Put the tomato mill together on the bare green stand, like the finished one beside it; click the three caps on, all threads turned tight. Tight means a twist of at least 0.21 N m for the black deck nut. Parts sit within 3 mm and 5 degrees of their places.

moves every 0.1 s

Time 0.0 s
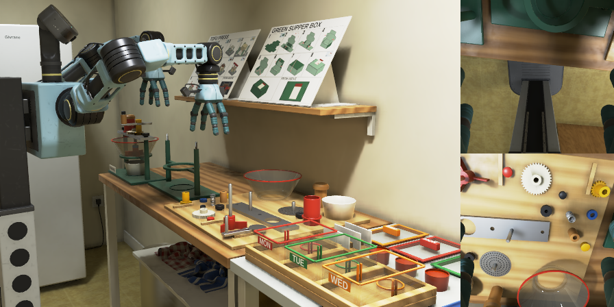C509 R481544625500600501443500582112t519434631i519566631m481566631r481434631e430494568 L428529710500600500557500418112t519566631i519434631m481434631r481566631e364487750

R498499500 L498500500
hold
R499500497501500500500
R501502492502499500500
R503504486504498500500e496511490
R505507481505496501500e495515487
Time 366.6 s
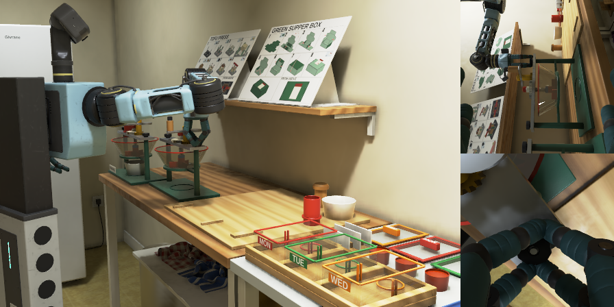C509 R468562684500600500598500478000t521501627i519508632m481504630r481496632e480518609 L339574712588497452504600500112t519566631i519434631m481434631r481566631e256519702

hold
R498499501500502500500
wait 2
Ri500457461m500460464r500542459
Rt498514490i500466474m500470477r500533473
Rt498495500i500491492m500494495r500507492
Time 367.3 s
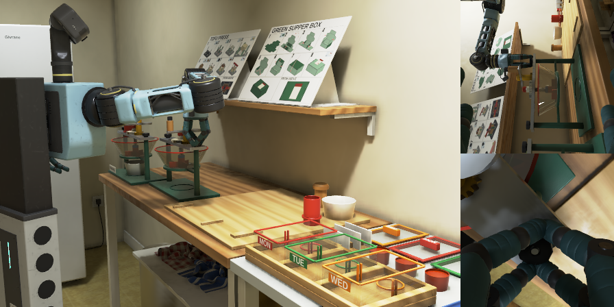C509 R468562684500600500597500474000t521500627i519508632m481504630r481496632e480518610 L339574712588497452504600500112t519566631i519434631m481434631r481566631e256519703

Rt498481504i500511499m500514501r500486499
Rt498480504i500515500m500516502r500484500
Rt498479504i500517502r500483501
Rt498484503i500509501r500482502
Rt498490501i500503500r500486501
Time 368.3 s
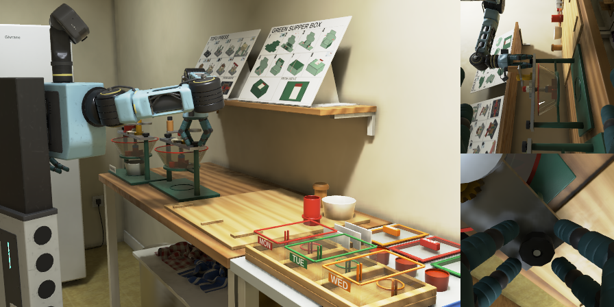C509 R467562684500600500596500474026t518478631i519521631m481520631r481478631e480518610 L339575712588497452504600500112t519566631i519434631m481434631r481566631e256519703

hold
R501491497
R504483494t500495500i500506500m500506500r500495500
R515481484501504499500t500483500i500517500m500518500r500483500
R526485472502509499500r500484500
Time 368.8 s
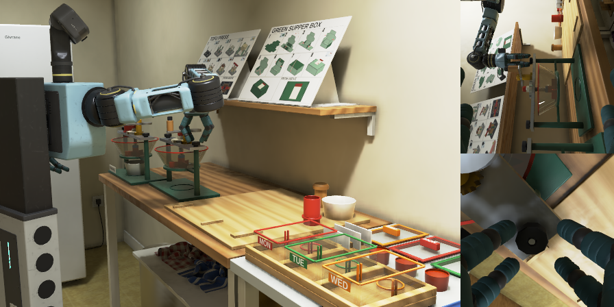C509 R469557683500600500596500473038t518472632i519526631m481526631r481473631e480517608 L339575712588496452504600500112t519566631i519434631m481434631r481566631e256519703

R536493462502513499500
R542499456502515499500
R544504454502515498500
R544507454502515498500
R544510454502515498500
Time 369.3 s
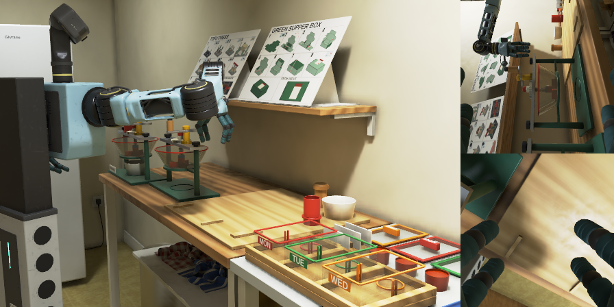C509 R487557665502600504588500453059t518462631i519537631m481538631r481462631e476521590 L339575712588497452504600500112t519566631i519434631m481434631r481566631e256519703

R543512454502516498500
R544514454502516498500
R543515454502516497500
R543515455502515497500
R543515455502515497500
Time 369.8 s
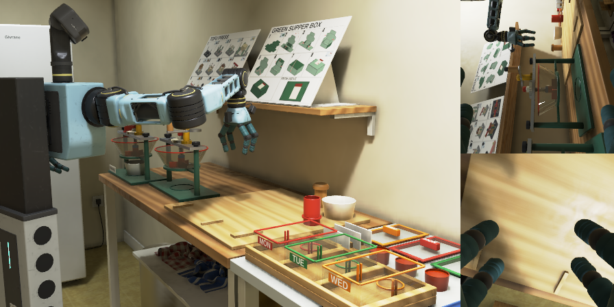C509 R506563646505600507575501434060t518462631i519538631m481538631r481462631e468525576 L339575712588497452504600500112t519566631i519434631m481434631r481566631e256519703

R543516455502515497500
R543516455502516497500
R543517456501516496500
R543517456501516496500
R543517456501515496500e497504497
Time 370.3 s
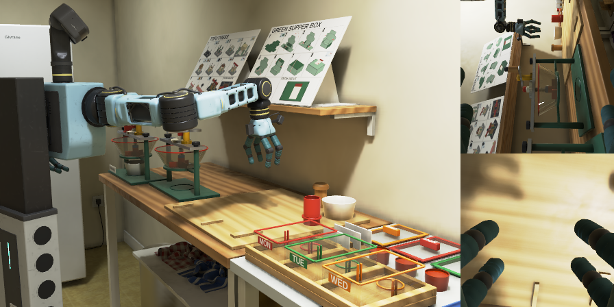C509 R525570627511599508558501418060t518462631i519538631m481538631r481462631e464527571 L339574712588497452504600500112t519566631i519434631m481434631r481566631e256519703

R543517455501515496500
R543517456501515496500
R543517456501516496500
R542517457501515496500
R540516459500515496500
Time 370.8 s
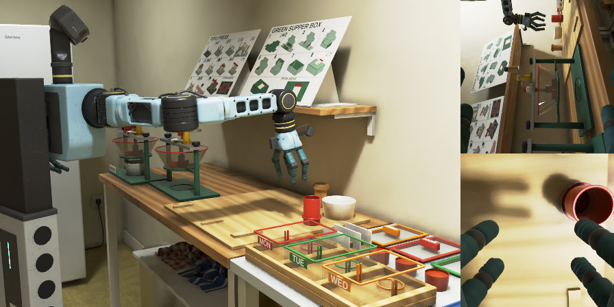C509 R544577608516598508538501407060t518462631i519538631m481538631r481462631e465528573 L339574712588497452504600500112t519566631i519434631m481434631r481566631e256519702

R534513466500512497500
R526510474500510497500
R515506485
hold
hold
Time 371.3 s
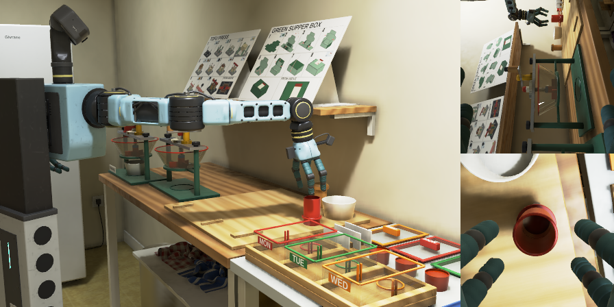C509 R554582597520598506526501403060t518462631i519538631m481538631r481462631e469528577 L339574712588497452504600500112t519566631i519434631m481434631r481566631e256519702

hold
hold
hold
R499499501
R499499502
hold
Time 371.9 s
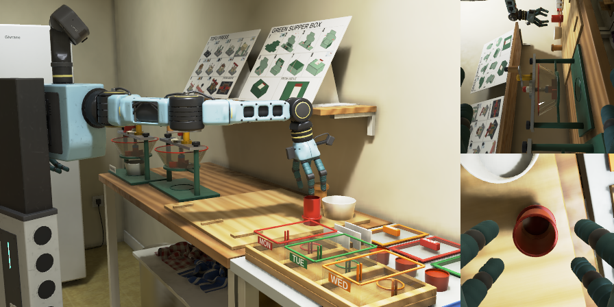C509 R554582597520598506526500403060t518462631i519538631m481538631r481462631e469528577 L339574712588497452504600500112t519566631i519434631m481434631r481566631e256519702

hold
hold
R500508501
R500517501
R500522501
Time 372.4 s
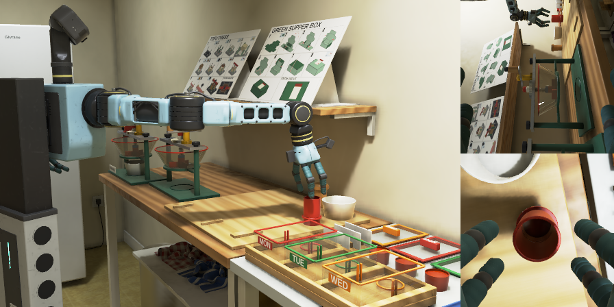C509 R555585598520598505526500403060t518462631i519538631m481538631r481462631e469528578 L339574712588497452504600500112t519566631i519434631m481434631r481566631e256519702

R500522501
R500520501
R499517500
R499511500499500500500
hold
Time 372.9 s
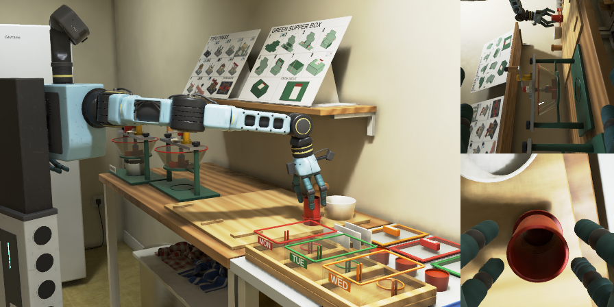C509 R555593598520598505526500403060t518462631i519538631m481538631r481462631e470529579 L339574712588497452504600500112t519566631i519434631m481434631r481566631e256519702

hold
Rt500505500i500495500m500495500r500505500
hold
Rt500505500i500495500m500495500r500505500
Rt500505500i500495500m500495500r500505500
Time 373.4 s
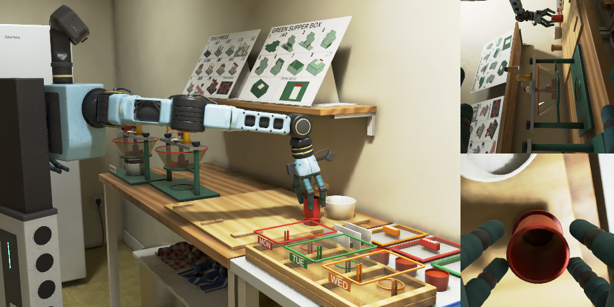C509 R555593598520598505526499403050t518467631i519533631m481534631r481467631e470529579 L339574712588497452504600500112t519566631i519434631m481434631r481566631e256519702

Rt500505500i500495500m500495500r500505500
Rt500506500i500495500m500495500r500505500
Rt500506500i500495500m500495500r500505500
Rt500506500i500495500m500495500r500505500
Rt500506500i500495500m500495500r500505500
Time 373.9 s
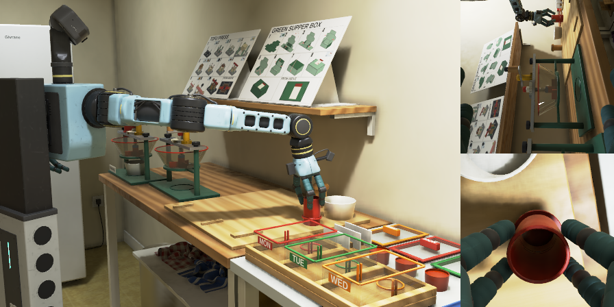C509 R555593598520598505526499403035t518475632i519526631m481527631r481474631e470529579 L339574712588497452504600500112t519566631i519434631m481434631r481566631e256519702

Rt500506500i500495500m500494500r500505500
Rt500501500i500500499m500499500r500505500
Rt500504499i500496499m500495499r500503499
Rt500510497i500486497m500486496r500512497
Rt500513496i500481495m500481494r500516495
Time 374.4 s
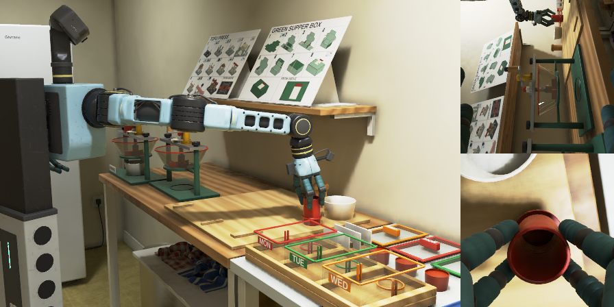C509 R555593598520598505526499403029t518478631i519524631m481524631r481477631e470529579 L339574712588497452504600500112t519566631i519434631m481434631r481566631e256519702

hold
Rt500511496i500484495
hold
hold
R497490502
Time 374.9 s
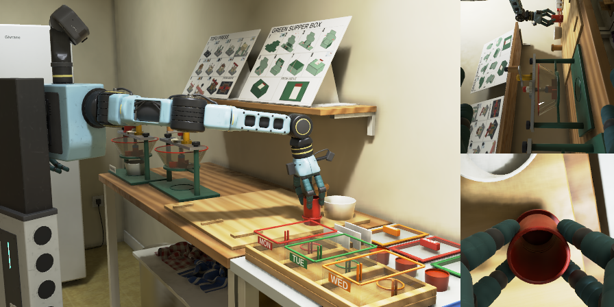C509 R555593598520598505526499403028t519479631i519523631m481524631r481477631e470529579 L339574712588497452504600500112t519566631i519434631m481434631r481566631e256519702

R494480506500499500500
R484472516500496500500
R472470528500493500500
R463470536500490500500t500512496i500482494m500481494r500517494
R458470541500489500500t500513496i500480493m500479493r500519493
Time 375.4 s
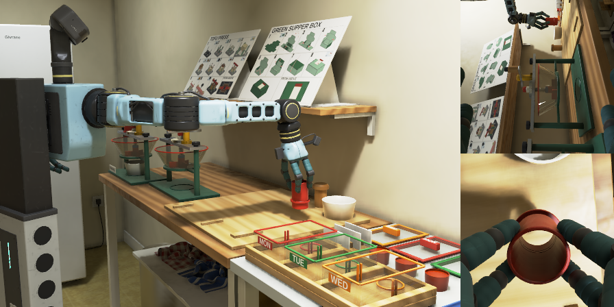C509 R545582608520598506534499406028t519479631i519523631m481524631r481478631e465528573 L339574712588497452504600500112t519566631i519434631m481434631r481566631e256519702

R457471543501489501500t499515495i500477491m500477491r500521492
R457471543501490501500
R457472544501490501500
R457472544500489501500i500478492
R457472544500489501500
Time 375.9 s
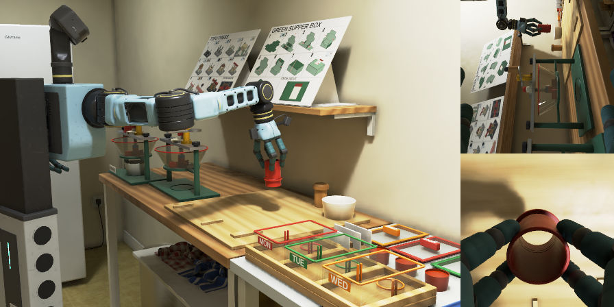C509 R527570626519598509548499412027t519479631i519523631m481523631r481478631e462526569 L339574712588497452504600500112t519566631i519434631m481434631r481566631e256519702

R457471544500489501500
R457471544501489501500
R457471544501489501500
R457472543500489501500
R457472544500489501500
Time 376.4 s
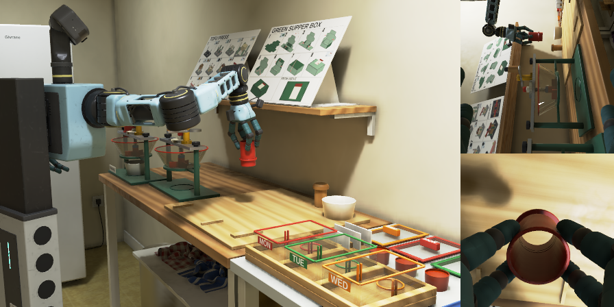C509 R509557645517598512561499421027t519479631i519523631m481523631r481478631e465526572 L339574712588497452504600500112t519566631i519434631m481434631r481566631e256519702

R457472544500489501500
R457472544500489501500
R457472544500489501500e520492532
R457472544500489501500e520490537
R457471544501489501500e519487540
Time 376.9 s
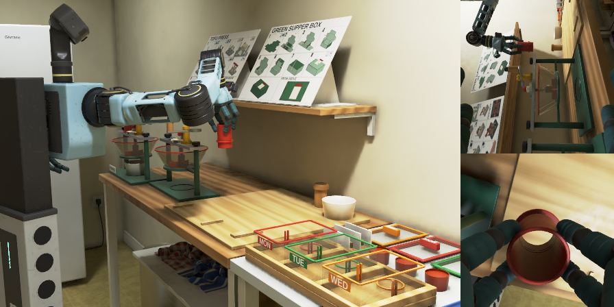C509 R490545664515598514573499432027t519479631i519523631m481523631r481478631e473523585 L339575712588497452504600500112t519566631i519434631m481434631r481566631e256519703

R457471543501490501500e517486543
R457471543501490501500e514482545
R457472543500489501500
R457472543500489500500
R457473544500489500500e503474550
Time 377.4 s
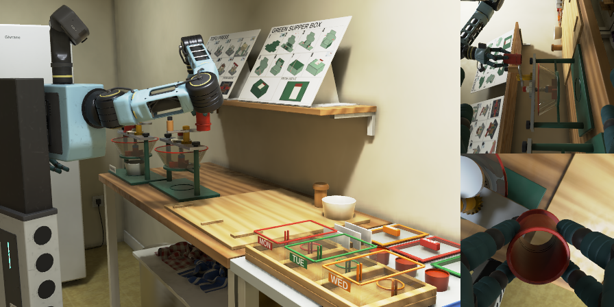C509 R472533683512598516583499444027t519479631i519523631m481523631r481478631e479516605 L339575712588496452504600500112t519566631i519434631m481434631r481566631e256519702

R458477546501489500500e498471547
R459483548501489501500e493469546
R462491551501489501500e491476547
R464499553501489501500e489484551
R468507555501488500500e487491553
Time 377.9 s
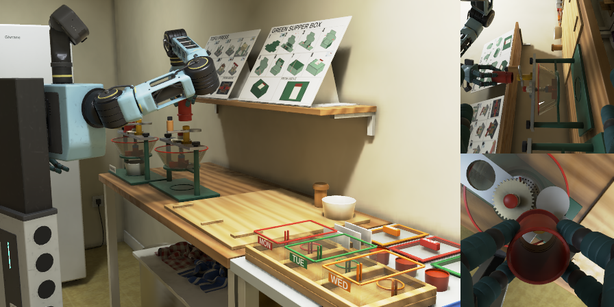C509 R455528705508598518591500459027t519479631i519523631m481523631r481478631e477504627 L339575712588496452504600500112t519566631i519434631m481434631r481566631e256519702

R471514557501488500500i501478492m501477491r501521492e486497551
R473519557501489500500
R475522554501490500500
R481529541502492500500
R488535526502495500500
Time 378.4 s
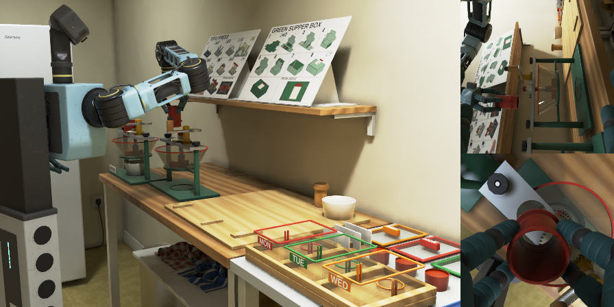C509 R444537727506598518596499473027t519479631i519523631m481523631r481478631e469504648 L339575712588496452504600500112t519566631i519434631m481434631r481566631e256519702

R495535511
R499529503t499514495i501478492m501477491r501521492
R501518499i501478492m501477491r501521492
Rt499512496i501482493m501481493r501518493
Rt499510497i501485495m501484495r501515495
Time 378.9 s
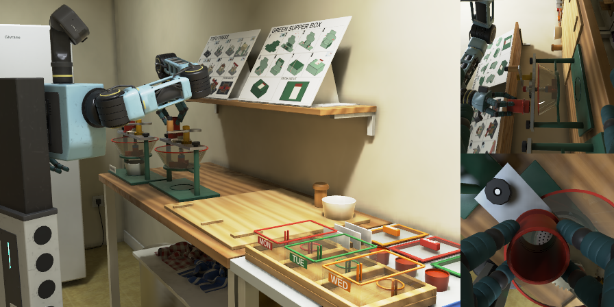C509 R443547729506598520597500474028t519479631i519523631m481523631r481478631e470509650 L339575712588496452504600500112t519566631i519434631m481434631r481566631e256519702

Ri501485495m501484495r501515495
Ri501485495m501484495r501515495
Ri501484495m501483494r501515495
Ri501484495m501483494r501515495
Ri501484495m501483494r501515495
R501499497i501484495m501483494r501515495
Ri501484495m501483494r501515495
Ri501484495m501483494r501515495
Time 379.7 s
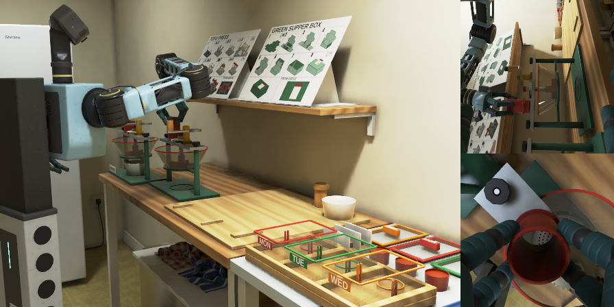C509 R443547729506598520596500474028t518479631i519523631m481524631r481478631e470509650 L339575712588496452504600500112t519566631i519434631m481434631r481566631e256519702

Ri502484495m502483494r502515495
Ri502484495m502483494r502515495
Ri502484495m502483494r502515495
R500500498i502484495m502483494r502515495
R499500497501499500500i502484495m502483494r502515495
R498501496502499499500i502484495m502483494r502515495
R498502496505500498500i502484495m502483494r502515495
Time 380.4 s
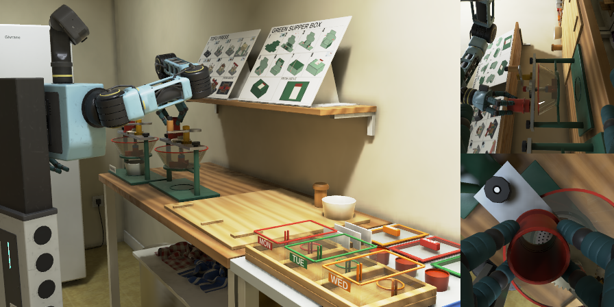C509 R443547729506598521597499475028t518479631i519523631m481524631r481478631e471510649 L339575712588496452504600500112t519566631i519434631m481434631r481566631e256519702

R499503495506500498500i502484495m502483494r502515495
R499503495506500498500i502484495m502483494r502515495
R500503496i502484495m502483494r502515495
R500503496i502484495m502483494r502515495
R500502496i502484495m502483495r502515495
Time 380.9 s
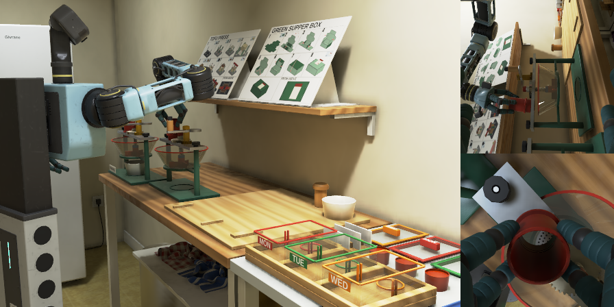C509 R443549727508596527597499474028t518479631i519523631m481524631r481478631e473511646 L339575712588496452504600500112t519566631i519434631m481434631r481566631e256519702

R500501495i502484495m502483495r502515495
R500500495i502484495m502483495r502515495
R499500496t500509497i502484495m502483494r502515495
R499500498i502484495m502483494r502515495
R498501499i502484495m502483494r502515495
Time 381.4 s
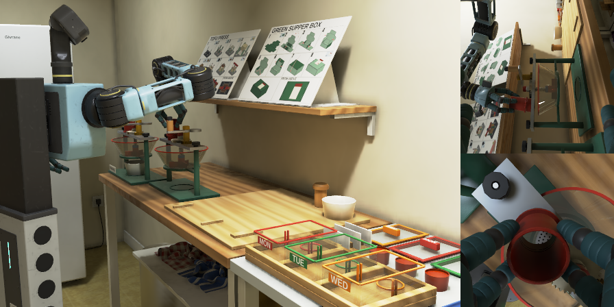C509 R442549727508596527597499474028t519479631i519523631m481524631r481478631e473511645 L339575712588496452504600500112t519566631i519434631m481434631r481566631e256519702

Ri502484495m502483495r502515495
R499500499499500501500i502484495m502484495r502515495
R501500499498500501500i502484495m502484495r502515495
R502500499497500501500i502484495m502483495r502515495
R502500500497500501500i502484495m502483495r502515495
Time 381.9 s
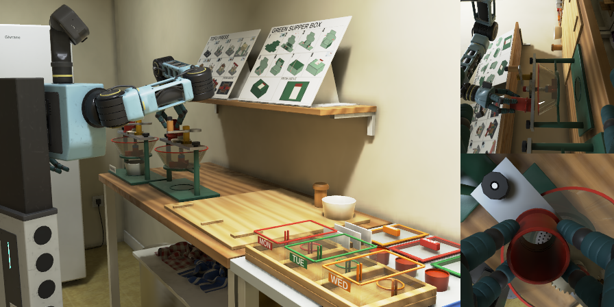C509 R443549727508597525597499474028t519479631i519523631m481523631r481478631e473511646 L339575712588496452504600500112t519566631i519434631m481434631r481566631e256519702

R501500501497500501500i502484495m502484495r502515495
R500501501496500501500i502484495m502484495r502515495
R500502502495500502500i502484495m502483495r502515495
R500502503495500502500i502484495m502483495r502515495
R501501502496500501500i502484495m502483495r502515495
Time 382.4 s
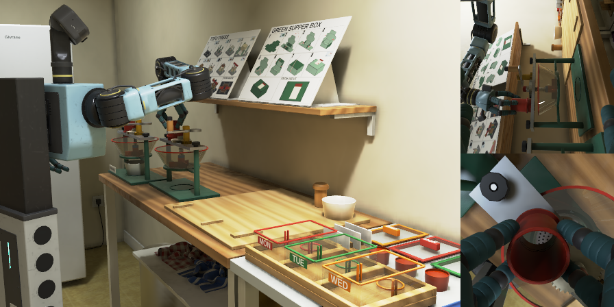C509 R443550728505598518597500474028t519479631i519523631m481524631r481478631e471511649 L339575712588496452504600500112t519566631i519434631m481434631r481566631e256519702

R500500500i502484495m502483494r502515495
Ri502484495m502483494r502515495
Ri502484495m502483495r502515495
Ri502484495m502483495r502515495
R500501499i502484495m502483495r502515495
R501504500i502484495m502483494r502515495
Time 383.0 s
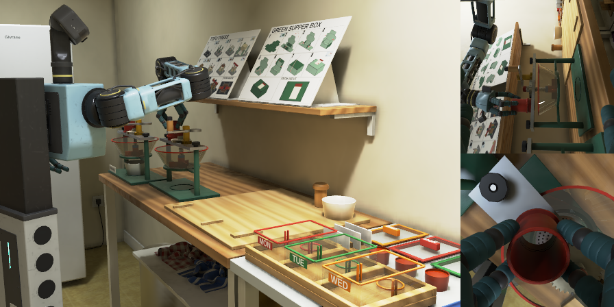C509 R443550729506598517597499474028t519479631i519523631m481524631r481478631e470511650 L339575712588496452504600500112t519566631i519434631m481434631r481566631e256519702

R501508500i502484495m502483494r502515495
R501509499i502484495m502483494r502515495
R500507499t499506498i501490497m501490497r501509497
Rt500501500i500498500m500498500r500502500
Rt500498500i500502500m500502500r500498500
